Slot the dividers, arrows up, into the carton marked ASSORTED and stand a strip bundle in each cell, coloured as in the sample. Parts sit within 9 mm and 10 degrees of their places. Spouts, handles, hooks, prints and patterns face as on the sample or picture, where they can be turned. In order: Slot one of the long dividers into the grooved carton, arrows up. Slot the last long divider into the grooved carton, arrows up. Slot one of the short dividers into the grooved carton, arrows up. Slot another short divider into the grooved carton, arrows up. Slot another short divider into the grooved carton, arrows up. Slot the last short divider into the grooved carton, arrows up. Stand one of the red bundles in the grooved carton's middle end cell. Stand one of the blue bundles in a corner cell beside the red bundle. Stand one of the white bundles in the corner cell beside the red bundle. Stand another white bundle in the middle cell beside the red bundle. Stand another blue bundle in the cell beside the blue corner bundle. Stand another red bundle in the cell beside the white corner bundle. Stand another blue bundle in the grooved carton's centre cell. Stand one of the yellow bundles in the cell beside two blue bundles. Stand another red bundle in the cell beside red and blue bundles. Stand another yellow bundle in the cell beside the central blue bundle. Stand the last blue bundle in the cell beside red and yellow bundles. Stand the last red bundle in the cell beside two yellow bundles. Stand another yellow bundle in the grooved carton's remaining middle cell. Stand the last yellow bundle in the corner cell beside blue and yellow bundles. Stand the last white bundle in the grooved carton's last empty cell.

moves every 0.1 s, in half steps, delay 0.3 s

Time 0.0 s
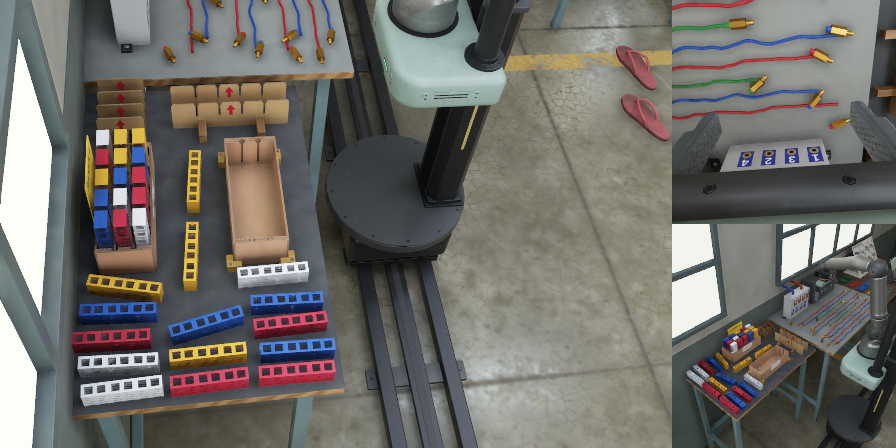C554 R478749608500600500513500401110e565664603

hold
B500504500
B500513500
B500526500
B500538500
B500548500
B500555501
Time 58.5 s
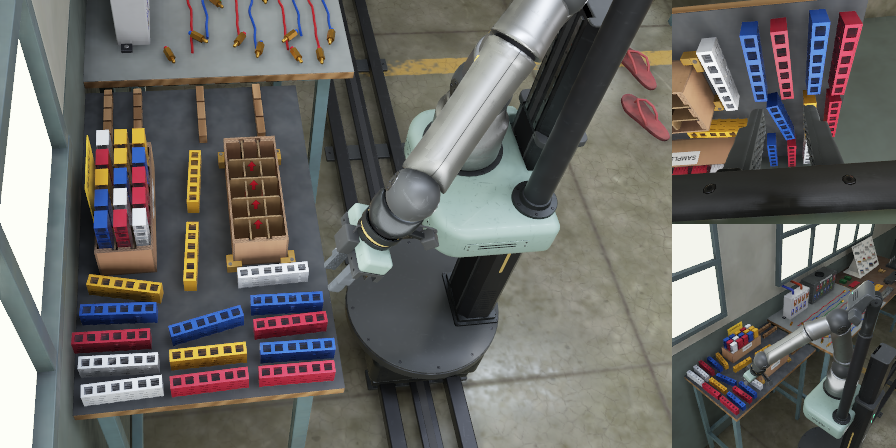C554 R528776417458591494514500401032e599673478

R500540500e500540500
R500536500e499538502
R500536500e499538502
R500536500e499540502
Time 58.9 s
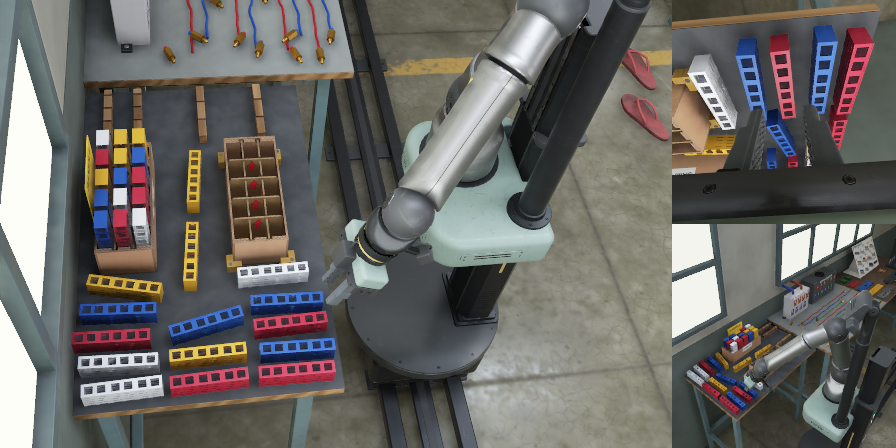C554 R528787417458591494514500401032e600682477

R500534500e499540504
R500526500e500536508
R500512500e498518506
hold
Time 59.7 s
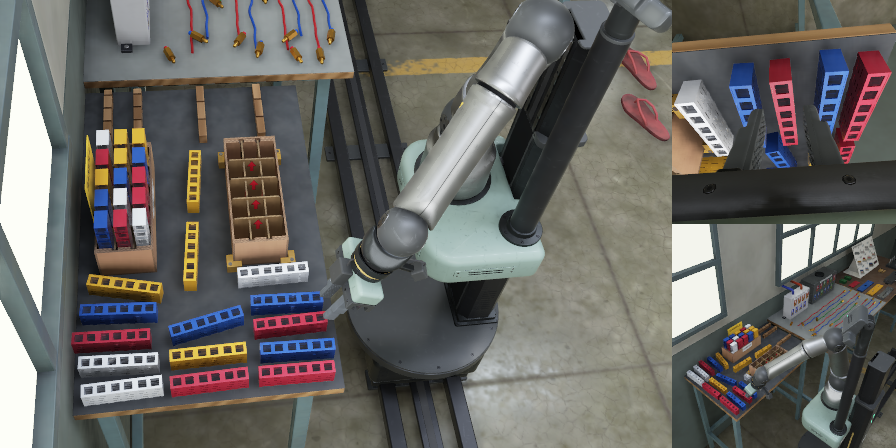C554 R528798417458591494514500401032e599693479

R492522500500498500500
R485540500500496500500
R487548501500496500500
R494548500
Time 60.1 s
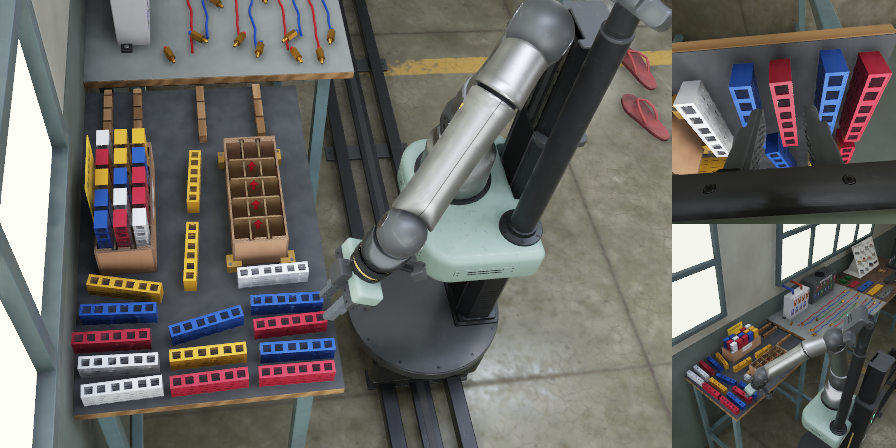C554 R527800417458591494515500401032e599694477

R498544499
R501538498
R500522500
hold
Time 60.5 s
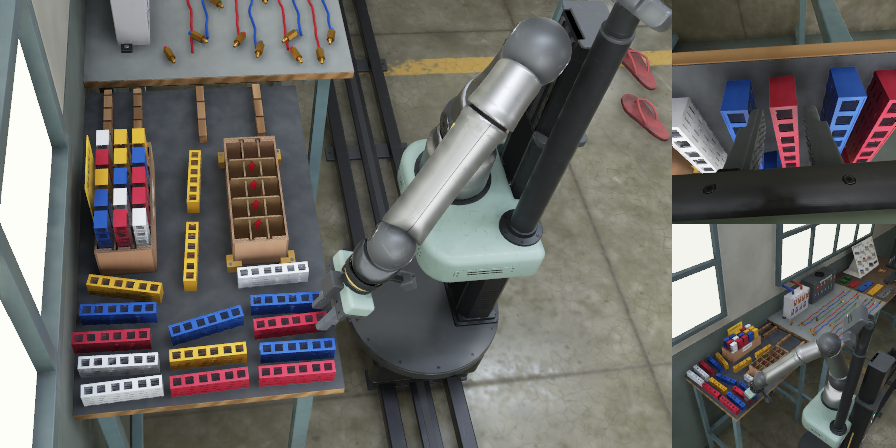C554 R525810417458591493516500401032e598697469

hold
R501500498500500500487
hold
hold
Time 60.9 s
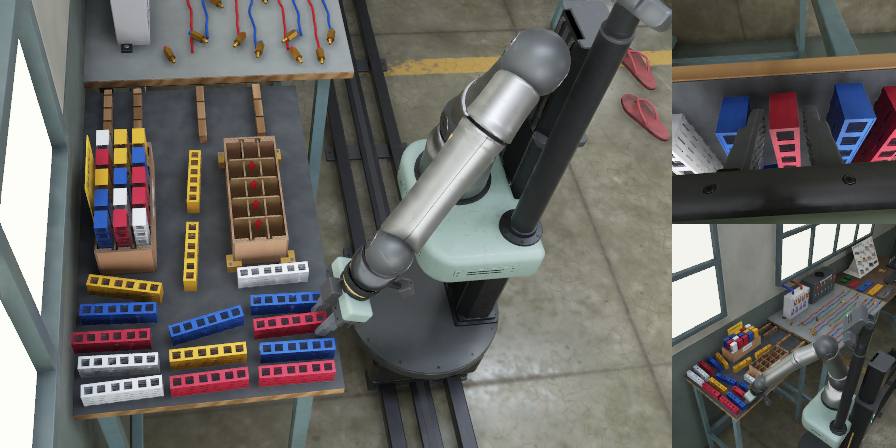C554 R525813417458591493516500401032e597698468

hold
R500500500500500500495
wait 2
R499472502
R499442504499502498500
R495436511492508490500
R489444518486516482500
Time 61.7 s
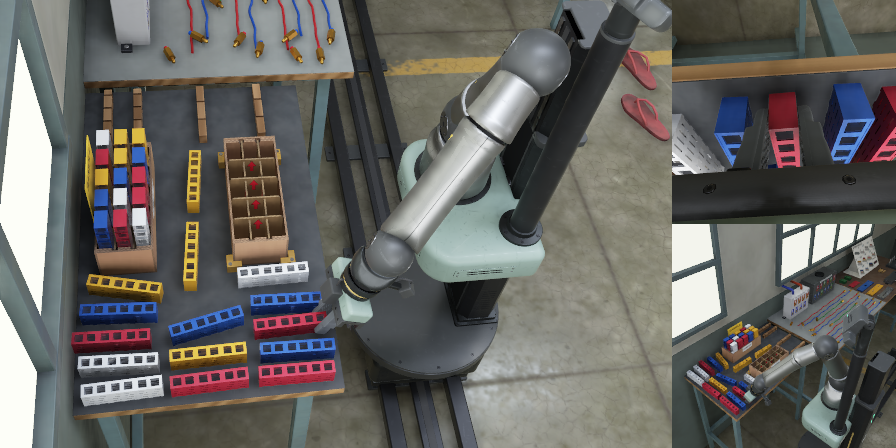C554 R525812417458591494516500401022e598697469

R486452523483520479500
R488460524483520477500
R486466523483522477500
R485468525481522476500
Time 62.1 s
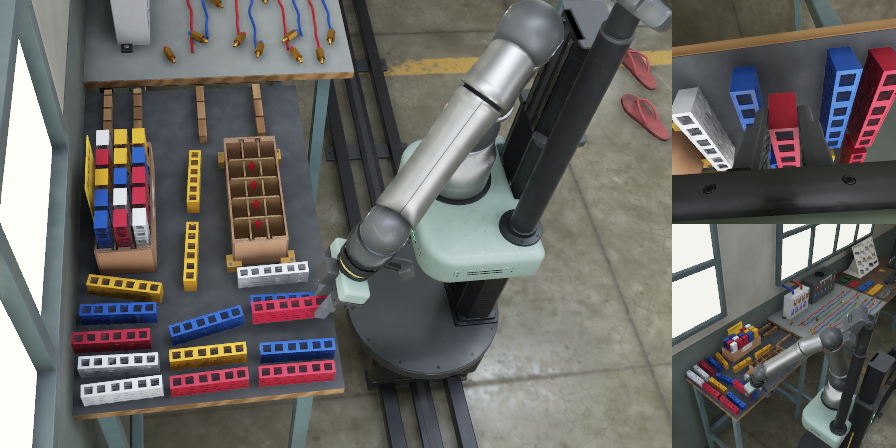C554 R524799420466594490508492401022e593692482

R485468525482520475500
R486468523484520475500
R486470523483522477500
R486470523481522476500
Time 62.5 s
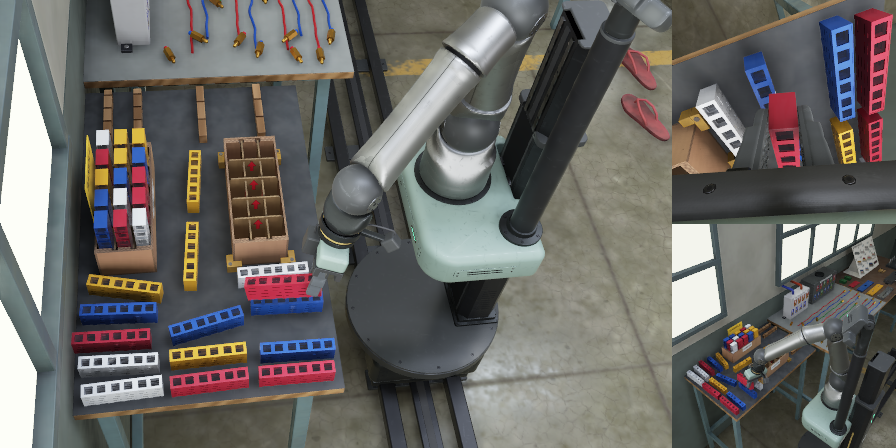C554 R521791426482596481489479403022e589690491

R483470525481522476500
R484470523481522476500
R486470523482520475500
R486470523484520475500
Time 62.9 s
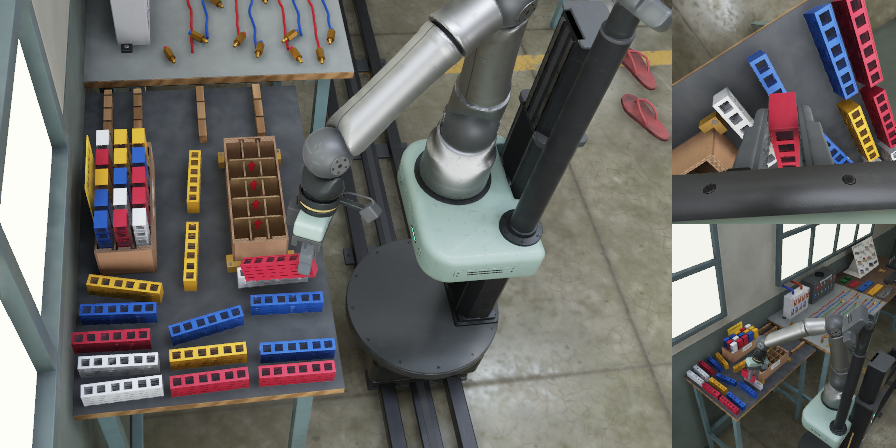C554 R517784431496595470468470410022e586689496

R484470523483522477500
R483470525481522476500
R483470525481520476500
R484472523483520477500
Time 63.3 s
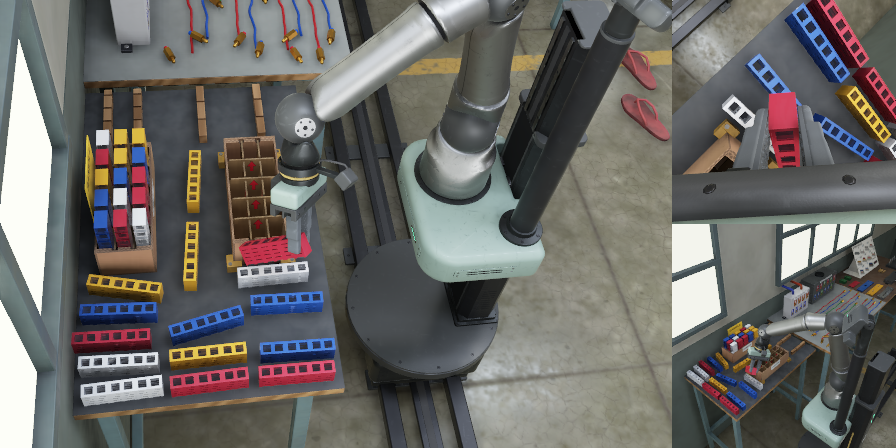C554 R514777436507590457448466422022e584689498

R484476523484522475500
R482480522482522475500
R482482522481522476500
R481486524481522476500
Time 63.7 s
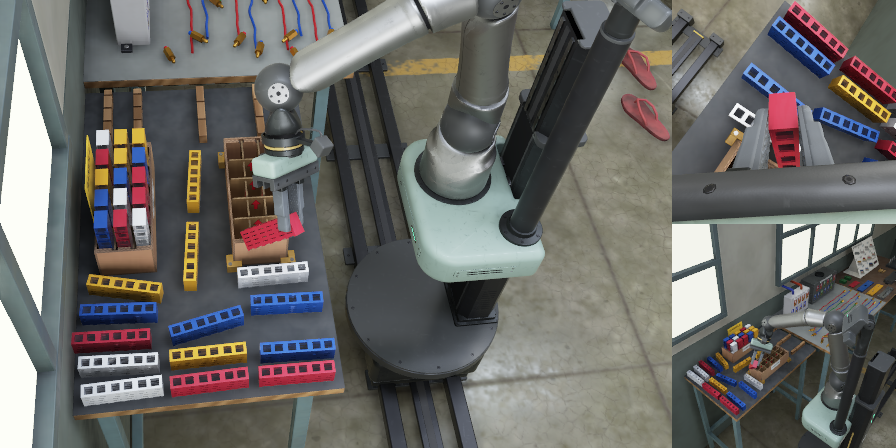C554 R510771441514581443430468436022e582689498

R481490524481520476500e479508484
R482492522484520475500
R482492522484522475500
R481494526481522476500
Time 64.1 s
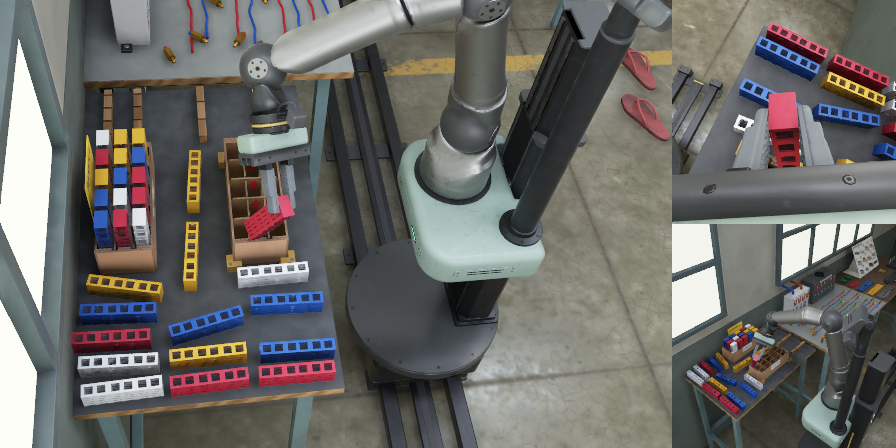C554 R506767446518569430415475454022e577690496

R481498526481522476500
R479502524481522476500
R480504522483520477500
R482504520487516480500
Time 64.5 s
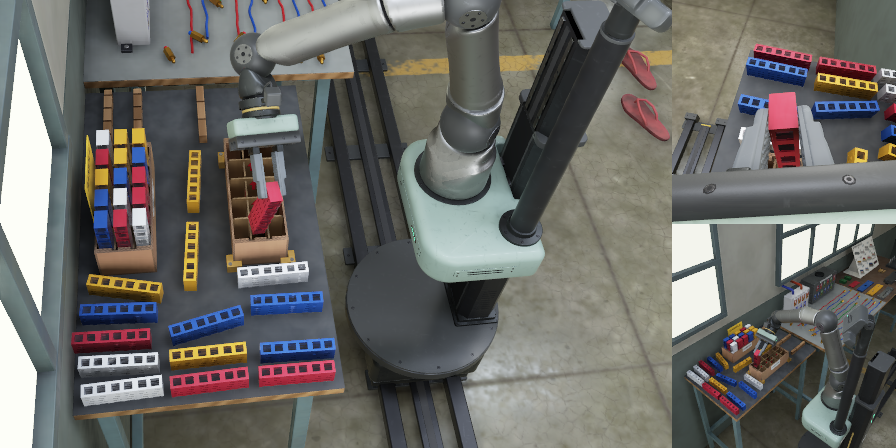C554 R502766452517555418405487471022e572692494

R491504512490510489500
hold
hold
hold
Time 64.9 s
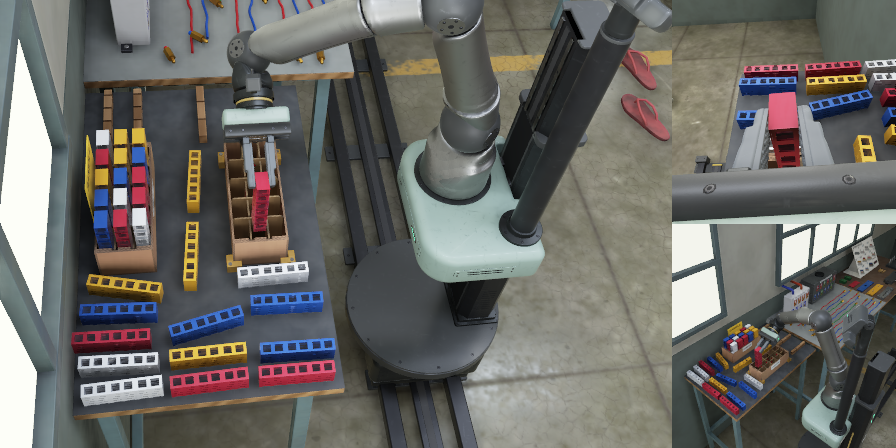C554 R498766456513543411401500486022e566694493

R500512500
R500526500502500499500
R501534498
R500538500500500500500
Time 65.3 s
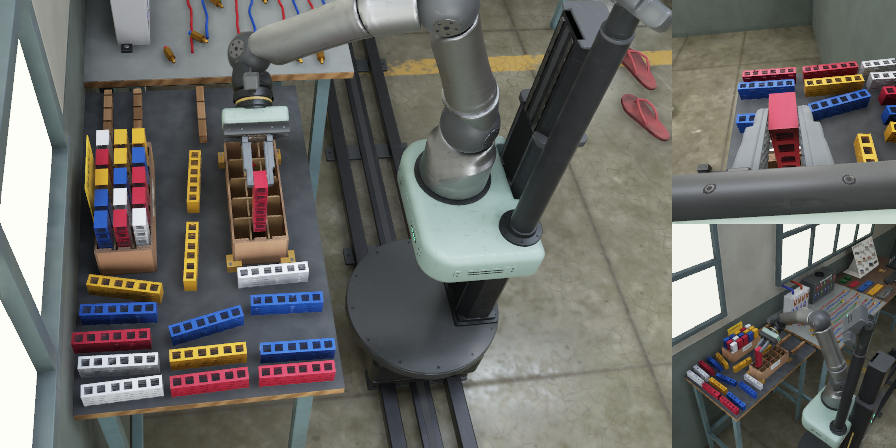C554 R498767456512542410401500487022e565695493

R499546502
R500550500e469520475
R501548498
R500544500
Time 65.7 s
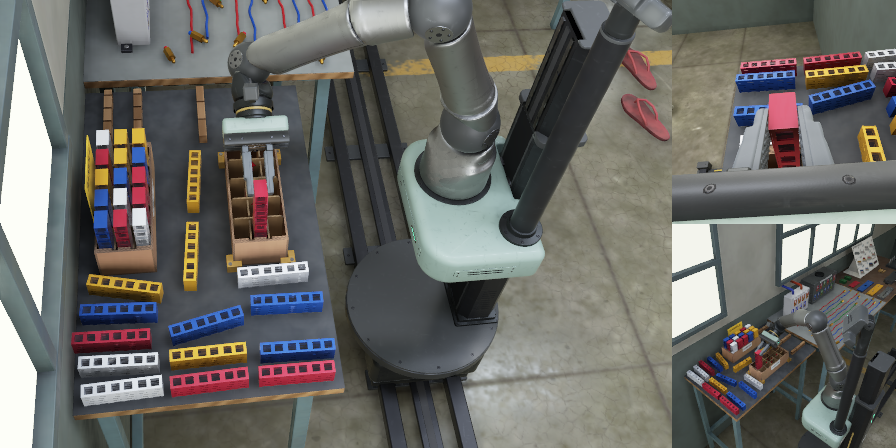C554 R498775456512542410401500487022e560697490

R499536502
R500526500
R500514500
hold
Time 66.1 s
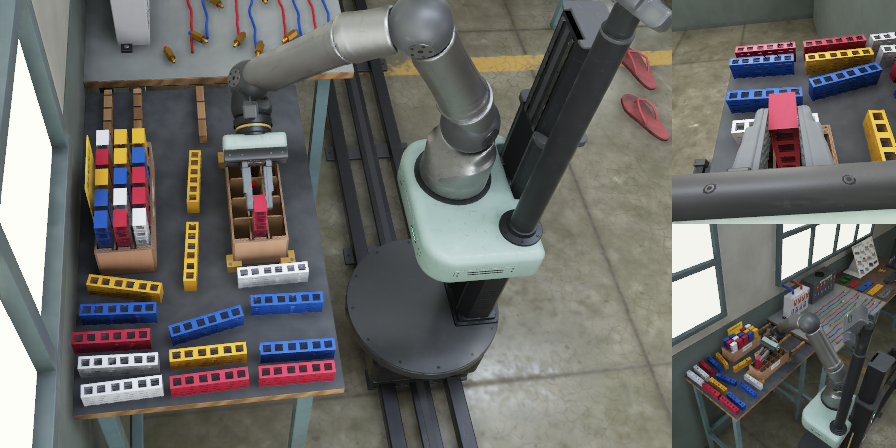C554 R498785456512542410401500486022e554702486

hold
R500500500500500500500
hold
hold
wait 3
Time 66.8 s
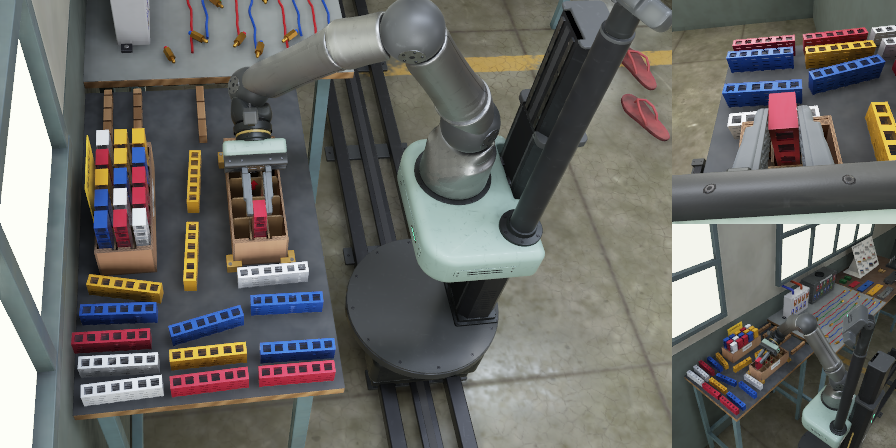C554 R498787456512542410401500487022e553702485

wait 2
R500500500500500500510
R500500500500500500504
R500494500
R499472504
R498446506
R501420504
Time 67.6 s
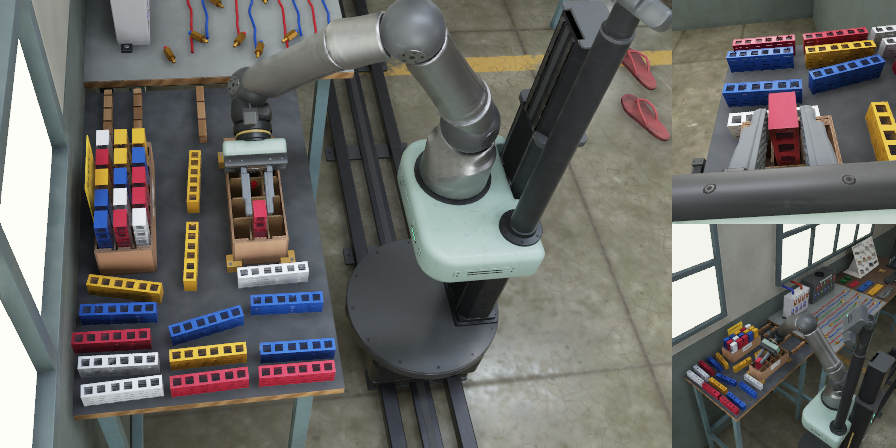C554 R498787456512542410401500487026e554702486

R503410497504498501500
R509432488508492508500
R516466477512486516505
R520494470515482521500
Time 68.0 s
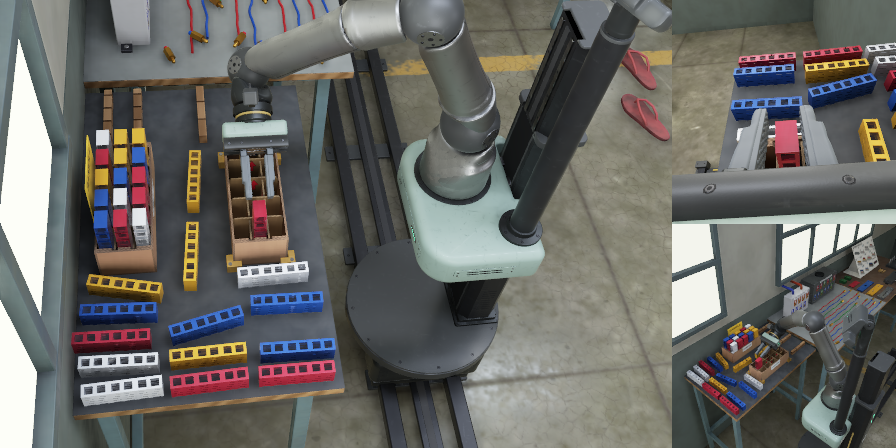C554 R498771457513543411401500486026e564695492

R523510467517478523500
R523516467519478524500
R525518467520478526500
R525518467518478525500
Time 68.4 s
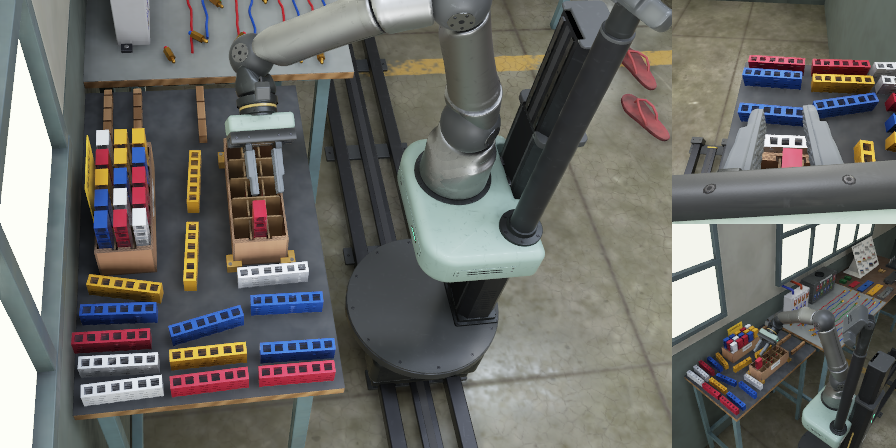C554 R502768451517555418405488472031e571692494

R523518467519480524500
R523518467521480524500
R523518469519478524500
R521518468519478524500
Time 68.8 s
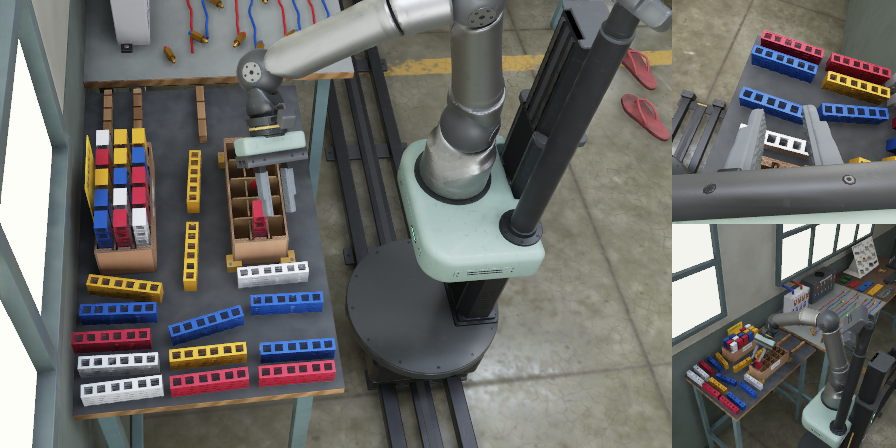C554 R507772443518570430414476454031e577691496

R521518468519478524500
R523518469518478525500
R521518468520480526500
R521516466521480524500e519500491
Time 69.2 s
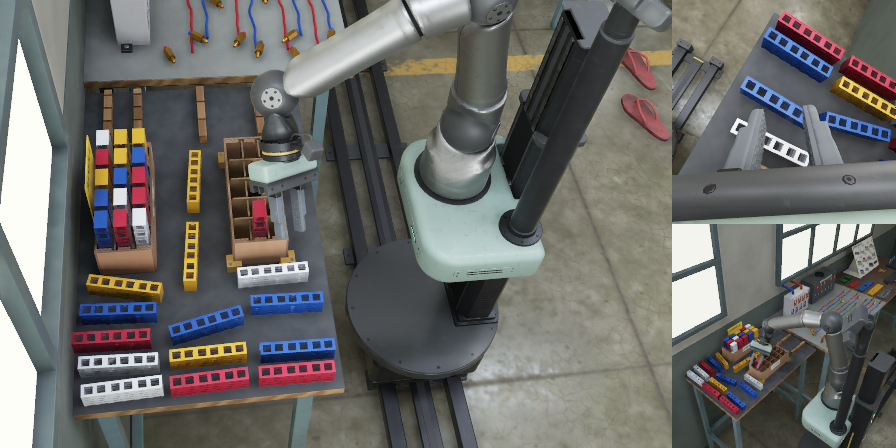C554 R513776436514582444429469437031e582690496

R519516468519478524500e516500486
R521518468519478524500
R521516468519480524500
R519516468519478524500
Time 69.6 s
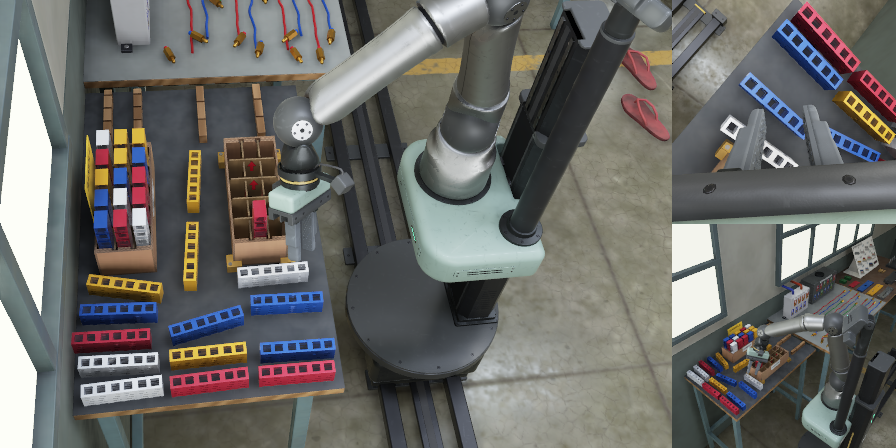C554 R517780429506591459447468421031e585689494

R519518468518478525500
R519518468518480525500
R519518468519480524500
R519522468519478524500
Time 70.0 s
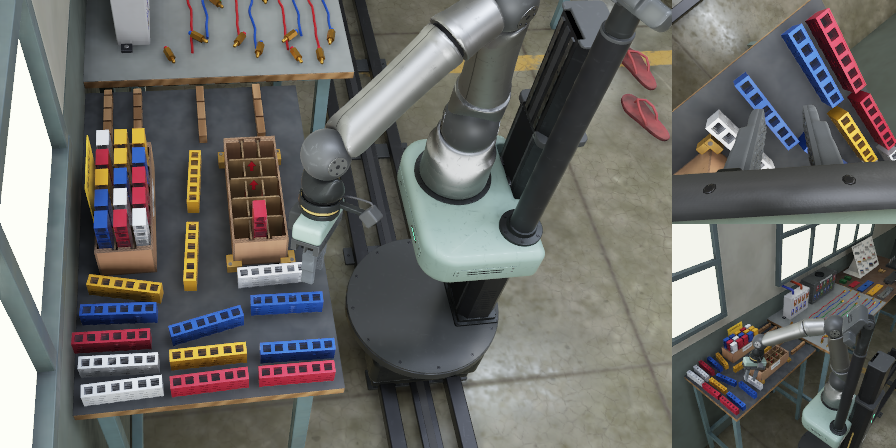C554 R521783422494596472467472410031e588690491

R519524468519478524500
R519528468519480524500
R517532467519480524500
R517538467519480524500
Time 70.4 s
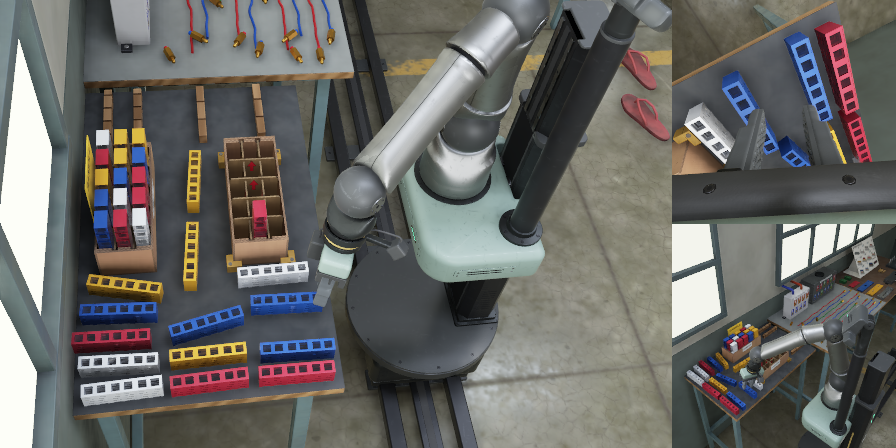C554 R526788415480597484487481403031e592691485

R516542469517480523500
R515542473516482519500e535524447
R511538480513488514500
R505522489506494508500
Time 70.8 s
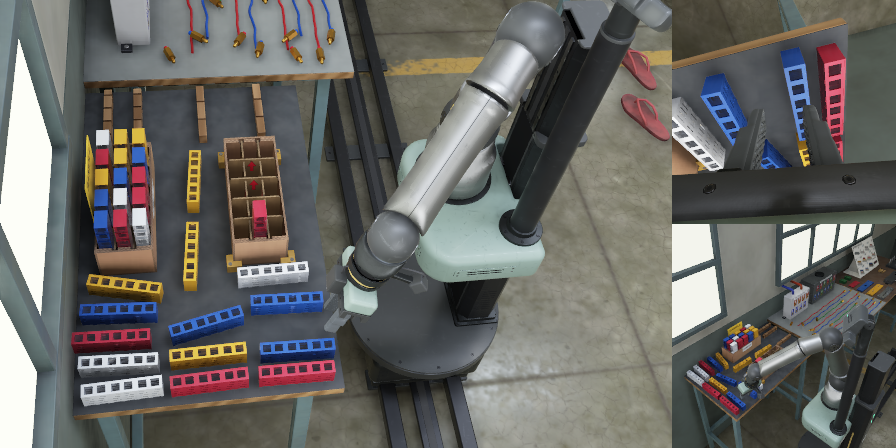C554 R529796408464593493505494400031e597695474

hold
hold
hold
R490514499
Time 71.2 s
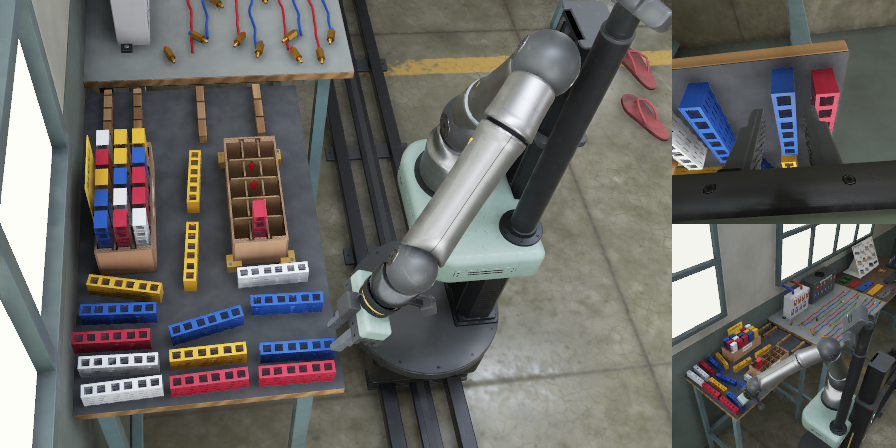C554 R531801405458591496511501401031e601698467

R482526497
R486536498
R496538501
R500536500
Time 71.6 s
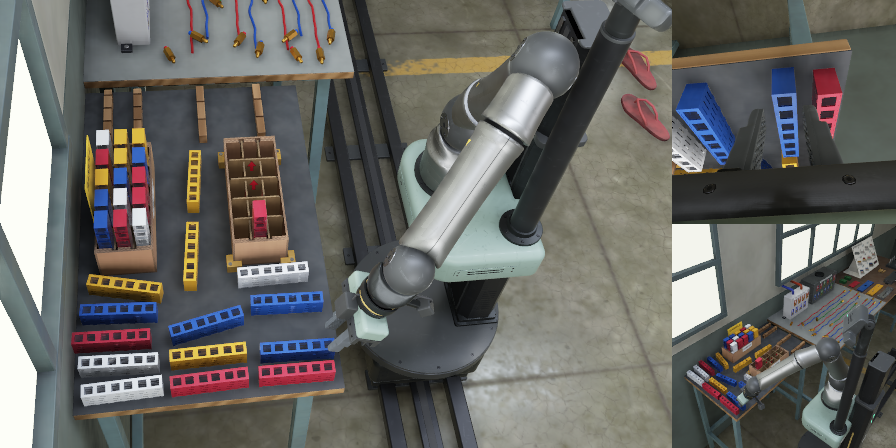C554 R529804405458591496511501401031e600700465

R502530499
R502518501
hold
hold
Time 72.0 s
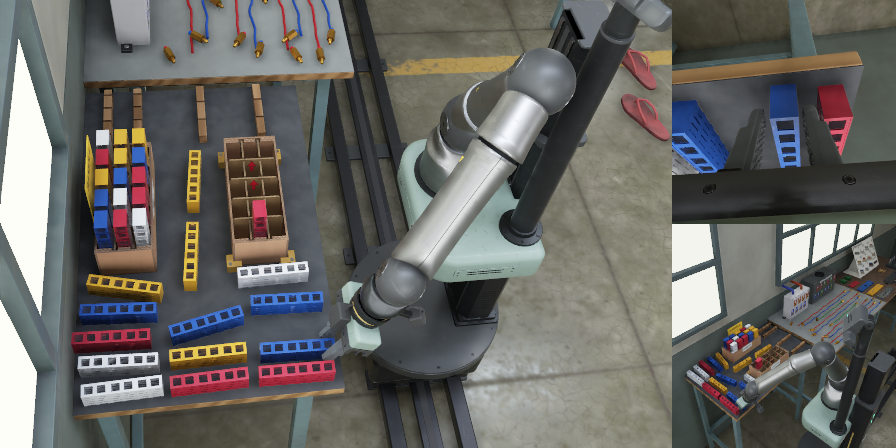C554 R528812405458591496511501401031e600703460

R500500500500500500487
hold
hold
hold
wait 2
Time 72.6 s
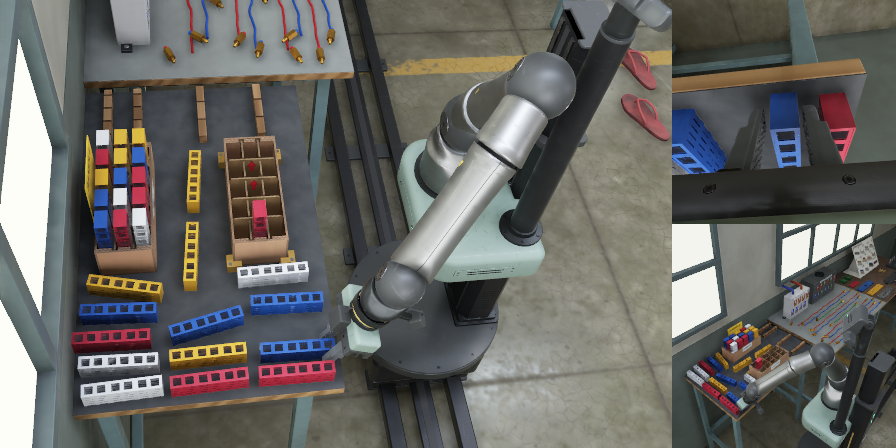C554 R528813405458591496511500401026e600703460

hold
R500500500500500500494
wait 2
R497474503497502497500
R494448509493506494500
R487442519489512487500
R483450526485518479500
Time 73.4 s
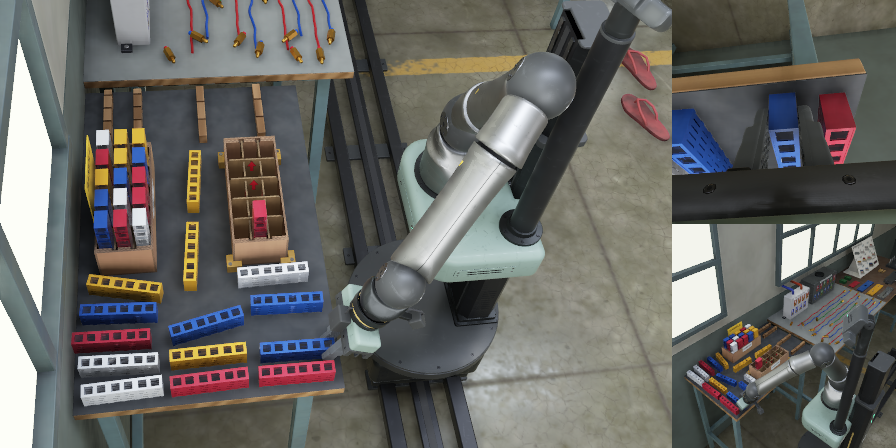C554 R528811405459591496510500401022e599702462

R479454532483520477500
R479458532483520477500
R478460529481520476500
R480460530481520476500
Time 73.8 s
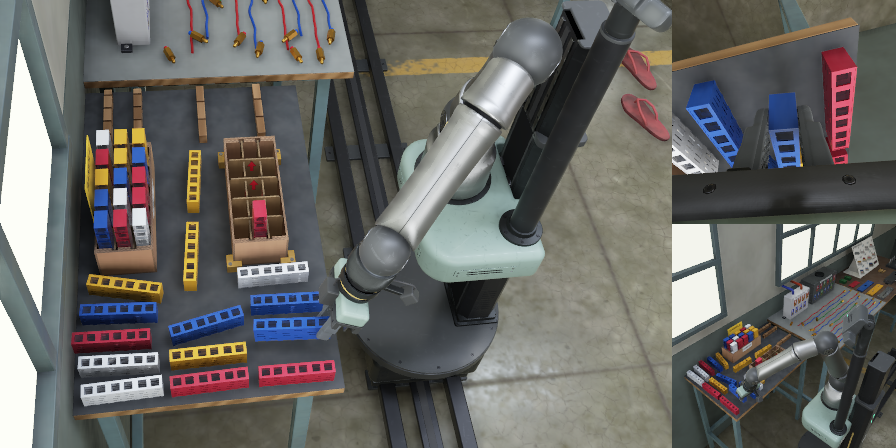C554 R525799410471595490497489401022e593695474

R479460532483520477500
R480462530483520477500
R478462529481520476500
R478462529481522476500
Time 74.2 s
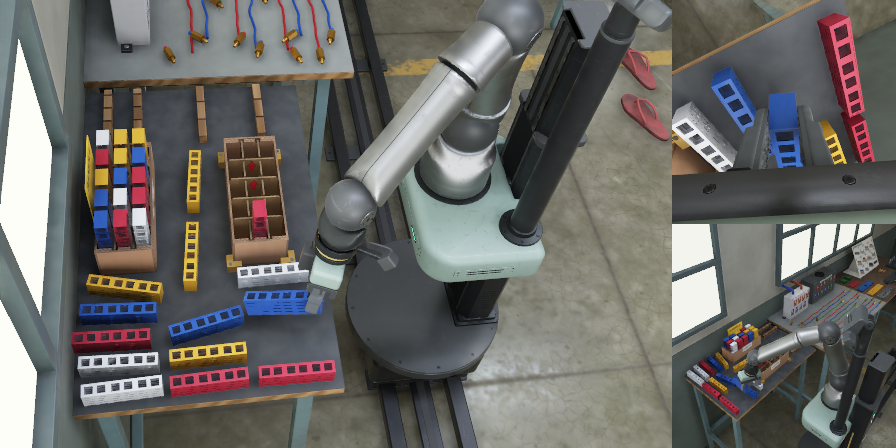C554 R520790417486597480479477405022e587692484

R478460529483522477500
R480460530483520477500
R477462531481520476500
R477462531481520476500
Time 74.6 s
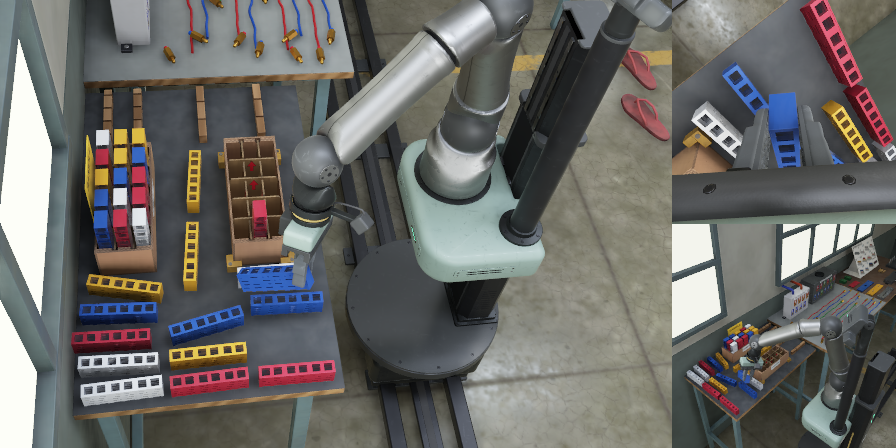C554 R515781424499595468459470414022e584690490

R478460529483520477500
R478460529483520477500
R476460529481520476500
R476462529481520476500
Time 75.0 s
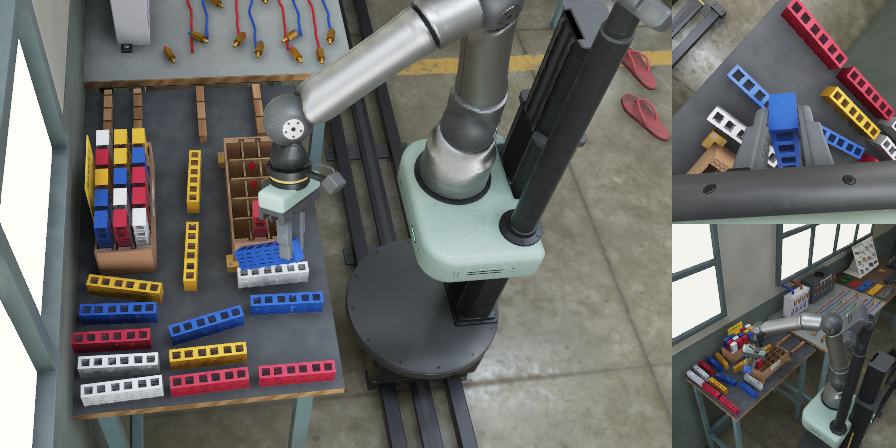C554 R510773430509589455440468426022e582690494

R476462529483520477500
R476460529483520477500
R475462531481520476500
R475464531481522476500
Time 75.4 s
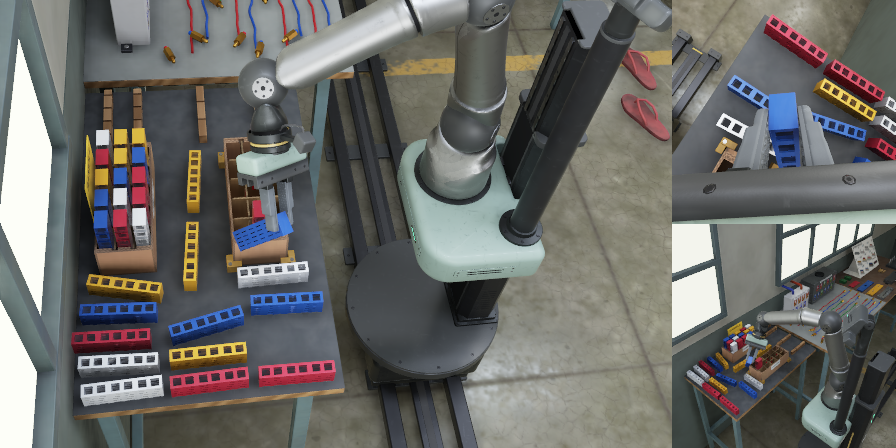C554 R505764437516579441424472441022e578690496

R476466529483520477500
R476468529483520479500e483506495
R474476528483520479500
R474486528481520476500
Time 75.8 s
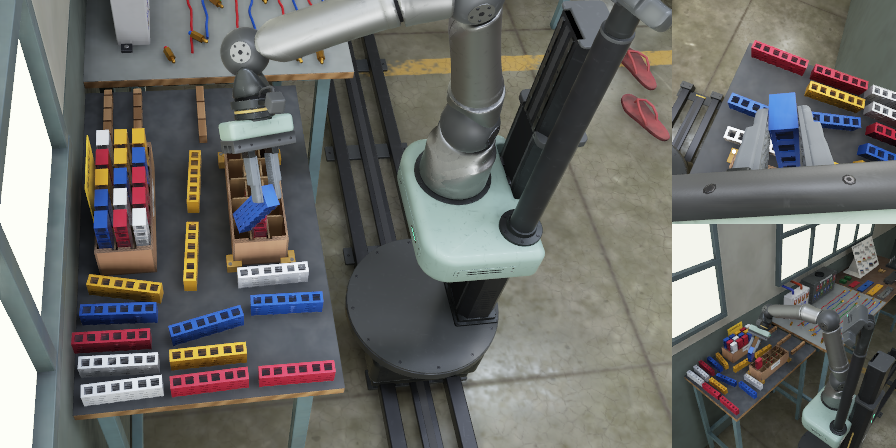C554 R500755444519567428412480458022e574691497

R472496530481520476500
R473502530483520477500
R476506529483520479500
R479506525486516482500
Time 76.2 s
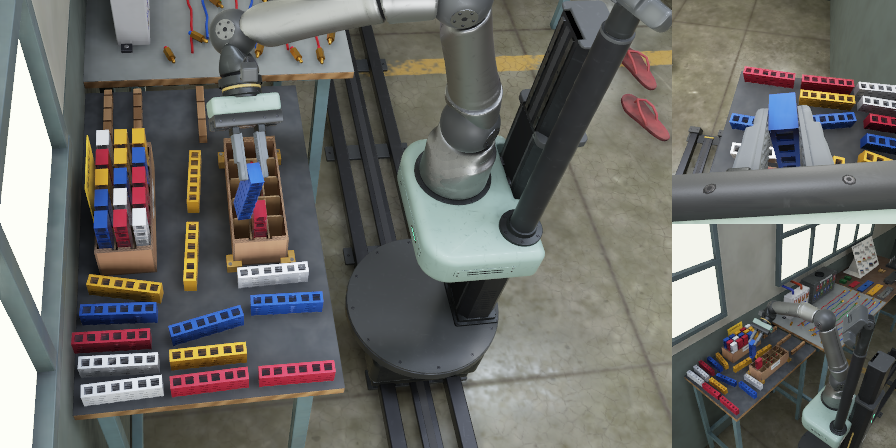C554 R493752450518553417404491474022e569693495

R488504515492510490500
hold
hold
hold
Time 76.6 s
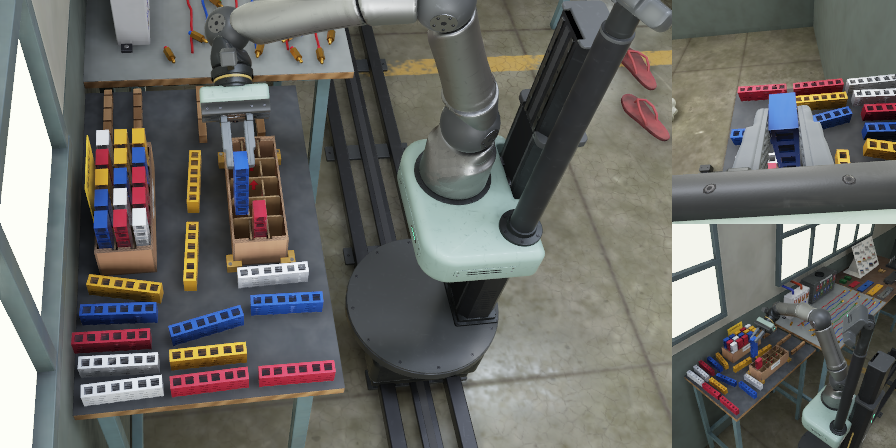C554 R489753455513542410401502486022e564694495

R501528498
R501558498501500498500
R500570500
R500566500
